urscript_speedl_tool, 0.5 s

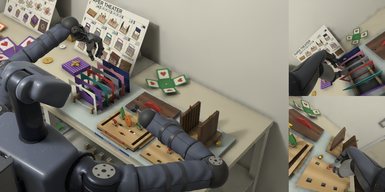R 87 1169 1189, 5 100 4, 74 -6 67, 4, tips 15 33 124, 15 61 126, 6 43 74, -10 40 66, -21 39 59. L -224 1055 1603, 0 100 0, -66 0 -75, 16, tips 15 -31 124, 23 -63 125, 6 -62 125, -10 -40 66, -21 -39 59. Base. Camera 2066, 0 62 78, 100 1 0

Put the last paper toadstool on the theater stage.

speedl(in_tool([-0.004, -0.004, 0.056, 0.00, 0.00, 0.00]), a=5) # right
rq_move(244) # right
set_thumb([0.000, 0.000, 0.000]) # right
set_index([0.000, 0.000, 0.000]) # right
set_middle([0.000, 0.000, 0.000]) # right
set_ring([0.000, 0.000, 0.000]) # right
set_little([0.000, 0.000, 0.000]) # right
speedl(in_tool([0.000, 0.000, 0.000, 0.00, 0.00, 0.00]), a=5) # left
rq_move(213) # left
set_thumb([0.000, 0.000, 0.000]) # left
set_index([0.000, 0.000, 0.000]) # left
set_middle([0.000, 0.000, 0.000]) # left
set_ring([0.000, 0.000, 0.000]) # left
set_little([0.000, 0.000, 0.000]) # left
set_base([0.000, 0.000, 0.000])
